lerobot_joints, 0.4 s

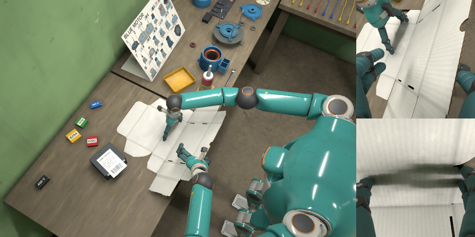R joints 88 12 -68 28 77 -79 123, 614 -50 816, 2 0 -100, 0 -100 0, 126, tips 0 -75 146, 12 74 147, -12 75 146. L joints 87 74 -85 128 59 -29 99, 452 75 958, 41 -62 -68, -91 -26 -32, 92, tips 0 55 145, 12 -54 147, -12 -54 147. Torso joints 471. Base. Camera 356 508 2086, 18 -43 -89, -89 -46 5
{"right_j1.pos": 88.3, "right_j2.pos": 12.3, "right_j3.pos": -67.8, "right_j4.pos": 28.3, "right_j5.pos": 77.2, "right_j6.pos": -79.4, "right_j7.pos": 123.0, "right_grip.pos": 100, "right_thumb_x.pos": 0.0, "right_thumb_y.pos": -74.9, "right_thumb_z.pos": 145.7, "right_index_x.pos": 11.5, "right_index_y.pos": 73.9, "right_index_z.pos": 146.7, "right_middle_x.pos": -11.5, "right_middle_y.pos": 74.6, "right_middle_z.pos": 146.3, "left_j1.pos": 86.5, "left_j2.pos": 73.8, "left_j3.pos": -85.3, "left_j4.pos": 127.6, "left_j5.pos": 58.5, "left_j6.pos": -29.1, "left_j7.pos": 99.0, "left_grip.pos": 73, "left_thumb_x.pos": 0.0, "left_thumb_y.pos": 55.3, "left_thumb_z.pos": 145.2, "left_index_x.pos": 11.5, "left_index_y.pos": -54.0, "left_index_z.pos": 146.7, "left_middle_x.pos": -11.5, "left_middle_y.pos": -54.2, "left_middle_z.pos": 146.8, "t1.pos": 471.1, "forward.pos": 0.0, "left.pos": 0.0, "turn_left.pos": 0.0}

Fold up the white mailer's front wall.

{"right_j1.pos": 87.7, "right_j2.pos": 11.8, "right_j3.pos": -68.0, "right_j4.pos": 27.1, "right_j5.pos": 77.0, "right_j6.pos": -78.2, "right_j7.pos": 122.4, "right_grip.pos": 100, "right_thumb_x.pos": 0.0, "right_thumb_y.pos": -74.8, "right_thumb_z.pos": 145.5, "right_index_x.pos": 11.5, "right_index_y.pos": 73.8, "right_index_z.pos": 146.8, "right_middle_x.pos": -11.5, "right_middle_y.pos": 74.0, "right_middle_z.pos": 146.7, "left_j1.pos": 97.3, "left_j2.pos": 67.8, "left_j3.pos": -85.3, "left_j4.pos": 105.1, "left_j5.pos": 102.6, "left_j6.pos": -32.5, "left_j7.pos": 60.7, "left_grip.pos": 72, "left_thumb_x.pos": 0.0, "left_thumb_y.pos": 54.3, "left_thumb_z.pos": 145.4, "left_index_x.pos": 11.5, "left_index_y.pos": -53.8, "left_index_z.pos": 146.4, "left_middle_x.pos": -11.5, "left_middle_y.pos": -53.5, "left_middle_z.pos": 146.3, "t1.pos": 469.7, "forward.pos": 0.0, "left.pos": 0.0, "turn_left.pos": 0.0}
